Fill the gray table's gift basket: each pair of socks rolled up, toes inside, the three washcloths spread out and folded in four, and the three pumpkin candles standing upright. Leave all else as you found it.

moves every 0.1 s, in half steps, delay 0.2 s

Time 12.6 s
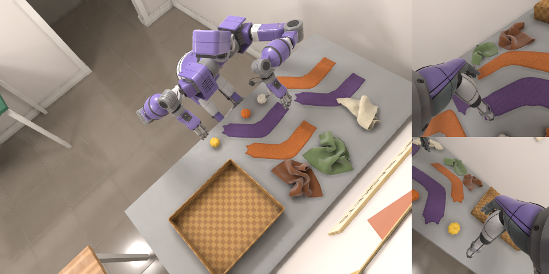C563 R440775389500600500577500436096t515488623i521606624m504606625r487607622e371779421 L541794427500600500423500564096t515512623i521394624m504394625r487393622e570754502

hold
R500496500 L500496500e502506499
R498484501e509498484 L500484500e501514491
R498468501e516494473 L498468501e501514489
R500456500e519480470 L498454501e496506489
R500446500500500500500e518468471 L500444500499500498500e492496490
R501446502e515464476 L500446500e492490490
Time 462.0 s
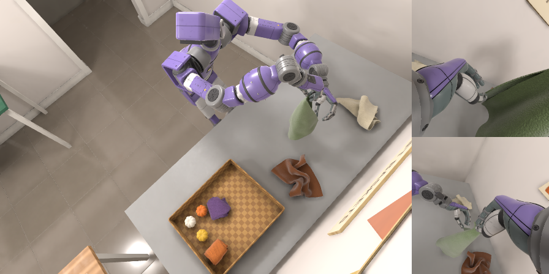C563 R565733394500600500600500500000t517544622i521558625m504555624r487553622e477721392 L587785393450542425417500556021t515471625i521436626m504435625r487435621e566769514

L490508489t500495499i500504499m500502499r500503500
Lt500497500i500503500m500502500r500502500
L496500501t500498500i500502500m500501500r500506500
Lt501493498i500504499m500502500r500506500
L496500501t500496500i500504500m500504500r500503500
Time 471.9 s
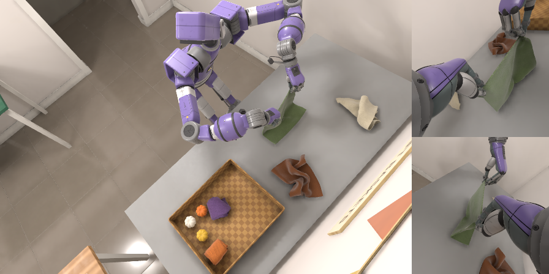C563 R527785393500600499575500566000t517546622i521554624m504556625r487552622e440757374 L560785436501600500459500591000t515461625i521447626m504451625r487453622e571742531

R465544529502490499500 L466546530500512500500e496514525
R465544527502490499500e466510501 L466544530500510500500
R465544527500492500500 L465544529501510502500
R467542528500494500500 L465544529501510502500
R465546529501494502500 L466548530500508500500
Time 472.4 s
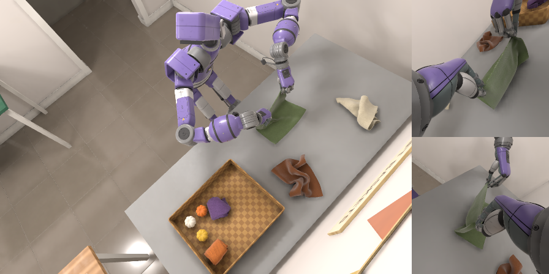C563 R518797400500600500569500573000t517546622i521555624m504555625r487552622e432762374 L551796443500600500469500595000t515461625i521447626m504451625r487453622e570747538

R467544528501494502500 L466546530500508500500
R465546529500494500500 L465544529500508500500
R465546527500494500500 L465546529500508500500
R467544526500494500500 L465544529500506500500
R468542525500494500500 L467544528501506502500
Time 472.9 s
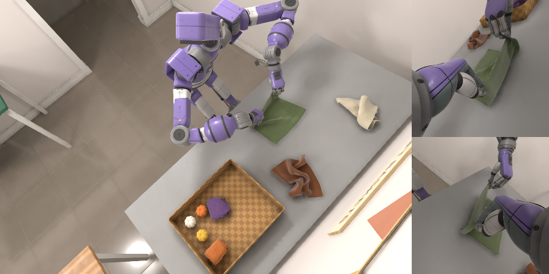C563 R509809408500600500565500576000t517546622i521555624m504555624r487552622e424765375 L542808451500600500477500597000t515460625i521447626m504451625r487453622e568753543

R468540525 L469542527501506502500
R474536522502498499500 L474536523
R475534521 L475534521502502499500
R479528518500498500500 L480528515
R484522514 L483524512e499510503
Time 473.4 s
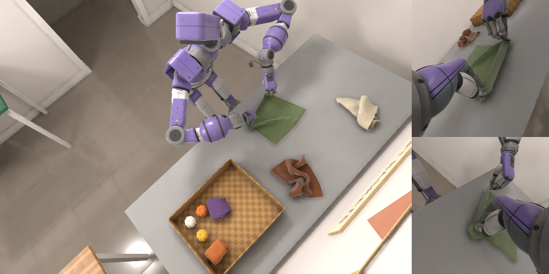C563 R501819414500600500562500579000t517546622i521555624m504555624r487552622e417768377 L534819458500600500482500598000t515460625i521447626m504451625r487453622e566760548

R488518508 L491518510e499504503
R491514505 L494512506
hold
R496506501
hold
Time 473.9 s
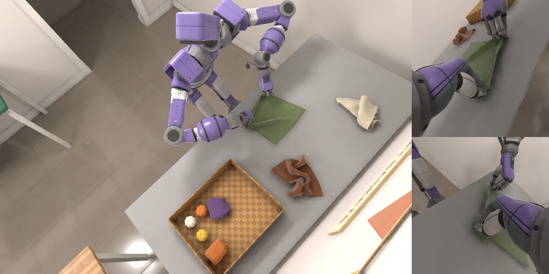C563 R497824417501600500561500579000t517546621i521555624m504555624r487552622e414769378 L530825461500600501482499598000t515460625i521447626m504451625r487453622e565763548

hold
R501500497 L503494497500498500500
R504490494501498502500 L508486493503496501500
R509478490503496501500 L513472489505494503500
R515466489504494501500 L519462487507490502500
R520460485504494499500 L521458482509486501500
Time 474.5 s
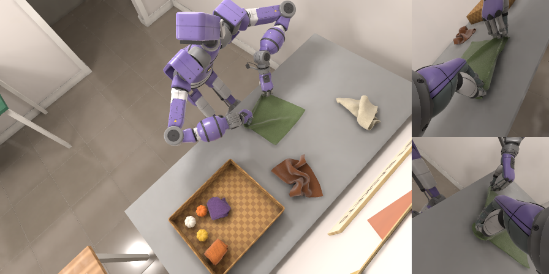C563 R498823417501600500561500579000t517546621i521555624m504555624r487552622e414769378 L530824460500600501481499598000t515460625i521447626m504451625r487453622e566762547

R522456484504492499500e525486492 L525458479511486502500
R523458482504492499500 L528458478511486502500
R523458482504492499500 L528458478511484502500
R523460482504492499500 L530460475512484504500
R525462481503492497500 L532462475512484504500
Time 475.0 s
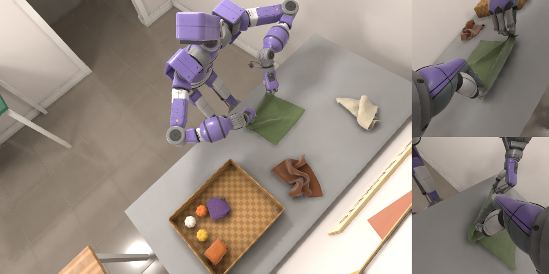C563 R502814414501600503556496583000t517546621i521555624m504555624r487552622e419767376 L536813456497600509470490595000t515460625i521447626m504451625r487453622e569756541

R525466481503492497500 L533464474512484504500e507472464
R527466480504492499500 L533466474513482506500e506468462
R529470480504492499500 L535470471513482506500
R530472477504490499500 L537472471513480506500
R532478476503490497500 L540476468513480506500
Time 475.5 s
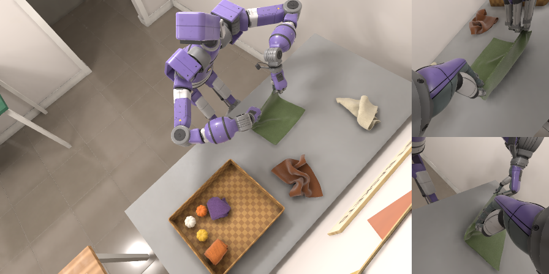C563 R509804409503600507549493587000t518546621i521555624m504555624r487552622e426766375 L544803450490598519457479588000t515460625i521447626m504451625r487453622e571749531

R532486476505490496500 L540486468513480508500
R532498475506490498500 L542498467513480508500
R533508474504490499500 L544506468513480508500
R534516476504490499500e540500506 L544516468511480509500
R532522476503490497500t500512495 L540522469510480509500
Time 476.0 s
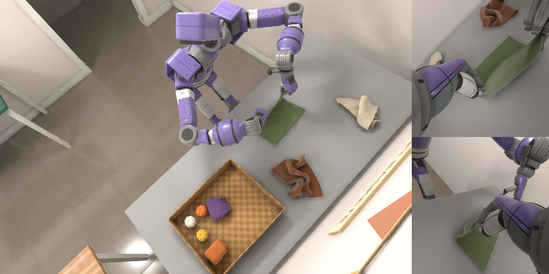C563 R517799403504599512541488590000t518546621i521555624m504555624r487552622e436766375 L554799442479594528444465576000t515460625i521448626m504451625r487453622e571746521

R528526478503492497500 L537528473510482509500
R526532478504492499500 L535534473509484508500
R526536478504492499500r500499500 L535536473509486508500
R527538480504492499500m500495498 L535538473506486506500
R525538481502494499500 L532538476506486506500
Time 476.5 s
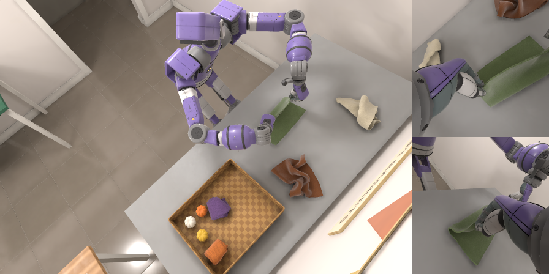C563 R525805397505599516533483593000t518547622i521555624m504555624r487552622e447768378 L563804435466588532437453561000t515460625i521448626m504451625r487453622e570749510

R524538483502494499500i499491496 L530540477506486506500
R524540483502494499500 L530540477504488507500
R523542482502494499500 L528542478504490505500
R521540482 L527540480e486512465
R518538485 L524540483503496501500
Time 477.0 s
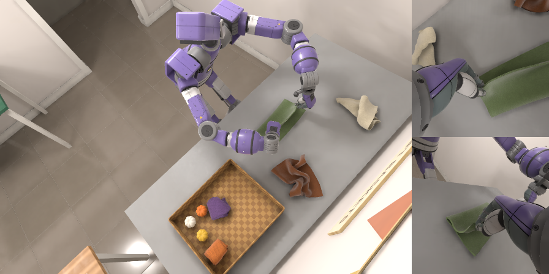C563 R531815392504598520527480594000t517546622i520555624m504555624r487551622e458771382 L571814429456583533434445550000t515460625i521448626m504451625r487453622e567754500

R514530491 L516528486
R509522495 L509522490
L505510496
hold
hold
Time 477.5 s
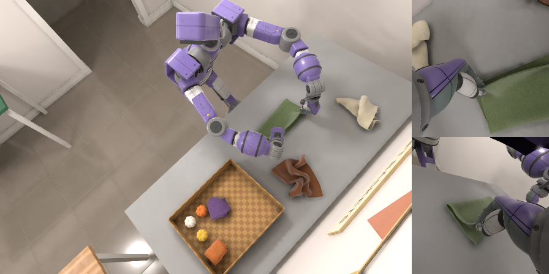C563 R536824389504598520526479594000t517547622i520555624m503554624r487551622e467772387 L576823425453582533433442547000t515460625i521448626m504451625r487453622e563757492

hold
R501502496501500497500 L500500500494500494500t502475490m500505497
R499502492503498497500t499506497i500494498m501497499r500502500 L498500501489500487500t502480493i499513495m500503498r500498500
R497500492t498496501i501499500m501502500r500506500 L497500503489498485500t501494497i500502498m500496499r500492500
R497500492504500499500t498489503i501503501m500504501r500508500 L496500501489498485500t500498499i499500499m500497500r500494500
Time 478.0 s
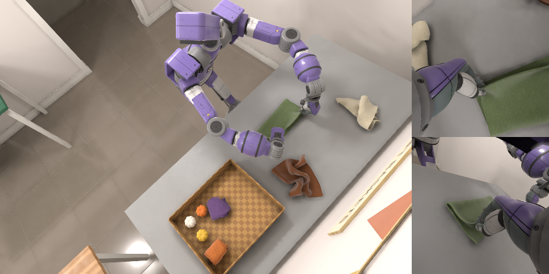C563 R536824389505598520526479594000t517547622i520555624m503555624r487551622e467772387 L577823424455583532432445548000t515460625i521448626m504451625r487453622e563758493

R497500491t497485503i500507501m500508501r500509500 L498500501489500485500t500505499i499494499m500491500r500492500
R499500490t499490502i500505501m500505501r500504500 L498500501488500483500t500502500i499499499m500495501r500497500
R499500492494500500500t500492500i500508500m500508500r500505500 L500498500488500483500t500508499i499494498m500490500r500493500
R497500492488500502500t500498500i500503500m500504500r500501500 L502498499489500485500t500503500i500498500m500497501r500496500
R496500489482500504500t500495500i499507500m500507500r500505500 L504498499490500484500t500507500i500493500m500493500r500492500
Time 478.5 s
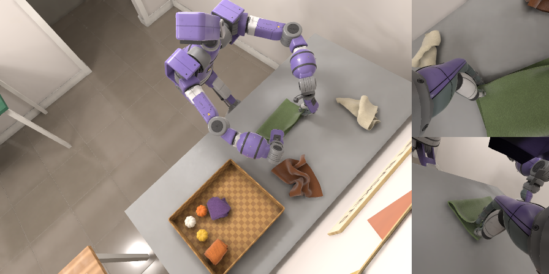C563 R535824386506597523525476594013t515533625i521562626m504561626r487561622e468772387 L577824424467592522425460553005t515463624i521443625m504443625r487444622e567757501

R498498488482500504500t500497500i499504500m501505500r500503500 L501498497489500485500t500503500i500496500m500497500r500496500
R496498487481500506500t500496500i499505499m501506499r500505500 L503496497489500485500t500506500i500494500m500495500r500494500e506494517
R495498485477502508500t500497500 L504496499489500485500t500502500i500498500m500498500r500498500
R494498481473506507500e480484484 L505490496488500483500t500504500i500497500m500497500r500496500
R491496480473510507500t500498500i500501500m500502500r500502500e475480481 L505484496488500483500i500498500
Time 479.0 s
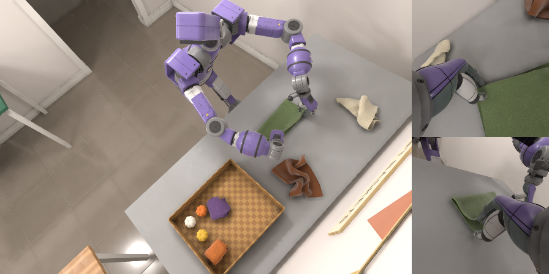C563 R534824383503600509525491596028t515527624i521570625m504570625r487567622e466770385 L578823424481597512420477556019t515470624i521436625m504436625r487436622e568757506

R490480484484514503500i500499500m500501500 L503472497489504485500t500503500i500497500m500497500r500497500
R490464491500516500500t500498500i500500501m500501500r500502500 L500462500491508486500t500503500i500497500r500498500
R489450493511516496500t500498500 L500452500491512486500m500498500r500498500
R490452495515516495500i500499500 L497454499489512487500
R494468496m500499501 L500470500493508492500
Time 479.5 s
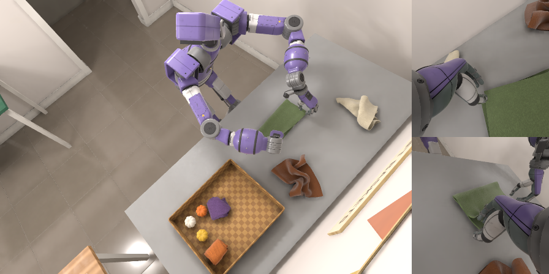C563 R532820379498600493535507593033t515525624i521573625m504573625r487570622e459766381 L579817423495600503420495559028t515474624i521432625m504431625r487431622e569755511

R498490501504504499500i499498500m500498501 L500490500
Ri499498500
Rm501498500 L500500500
hold
hold
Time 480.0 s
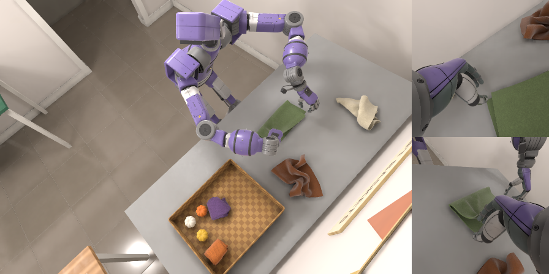C563 R531813378500600500542500591033t515523624i521571626m504572626r487571622e456765379 L579811422502600498423502564030t515476624i521430625m504430625r487430622e570753514

R508506506507502496500 L494508496504502505500
R514512510515504493500 L487516494510504511500e497494480
R517516513518506492500 L484520491513506514500
R518516515518506490500m500499499 L484518491513506513500
R518516515518506490500 L483518493513506513500
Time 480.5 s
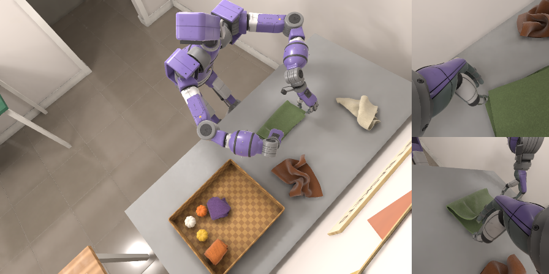C563 R533815380503600507544493590032t515523624i521570625m504571626r487571622e456767380 L578813422496600503424495565030t515476624i521430625m504430625r487430622e570753512

R518516515518506492500 L483518493513506514500t500501500i500499500m500499500r500499500
R518514515518506492500m500499500 L485518492513506514500
R518518515516506490500i501500500 L485520492513506513500
R511522509511504494500 L490522495507504508500
R504526505 L495524497503502503500
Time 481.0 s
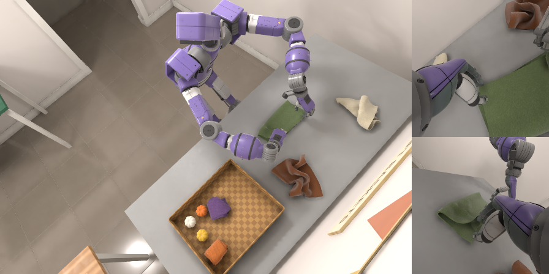C563 R538819384512597522547475585032t515523624i521570625m504571625r487571622e458772383 L573818420485598515430478568032t515476624i521430625m504430625r487429622e568753505

R501528502i500501500 L499526498
R500528500 L500526500
R500518500i499501500 L500518500
hold
R500502500499500498500
